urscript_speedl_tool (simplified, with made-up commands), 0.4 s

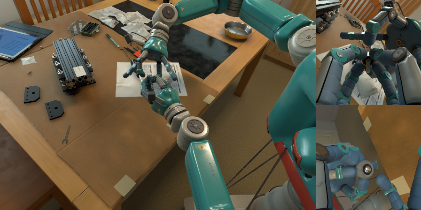R -4 432 494, -22 54 -81, 57 75 34, 33, tips 0 -23 111, 92 0 112, 0 23 111, -96 0 109. L 5 427 481, -51 -2 86, 5 -100 1, 14, tips 0 11 122, 12 0 122, 0 -16 122, -16 0 122. Camera 602, 5 74 67, 100 -7 0

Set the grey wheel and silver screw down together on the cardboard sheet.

right: speedl(in_tool([-0.012, 0.001, 0.008, 0.00, 0.00, 0.00]), a=5)
right: rq_move(215)
right: set_thumb([0.000, 0.011, 0.000])
right: set_index([0.000, 0.000, 0.000])
right: set_middle([0.000, -0.016, 0.002])
right: set_ring([0.000, 0.000, 0.000])
left: speedl(in_tool([0.000, 0.000, 0.000, 0.00, 0.00, 0.00]), a=5)
left: rq_move(254)
left: set_thumb([0.000, 0.000, 0.000])
left: set_index([0.000, 0.000, 0.000])
left: set_middle([0.000, 0.000, 0.000])
left: set_ring([0.000, 0.000, 0.000])
